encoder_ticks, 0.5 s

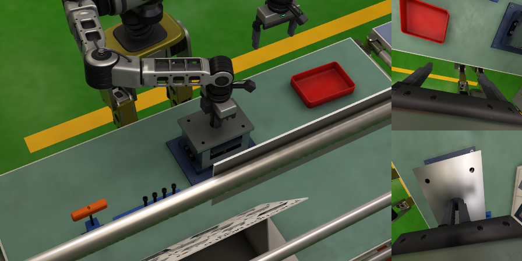R joints 100 19 -97 81 -80 88 -23, 491 -62 1060, -1 -1 -100, 99 -11 -1, 10. L joints 125 56 -108 117 -68 91 -128, 372 221 1133, 0 0 -100, -11 -99 0, 110. Torso joints 476. Base. Camera 1295 -699 2374, -49 35 -80, 56 83 2
3189,2268,940,2969,1141,3052,1785,10,3467,2683,816,3383,1272,3084,593,110,476,0,0,2048

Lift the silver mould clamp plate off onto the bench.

3210,2268,955,2963,1155,3073,1783,13,3468,2685,816,3387,1272,3083,595,110,477,0,0,2048
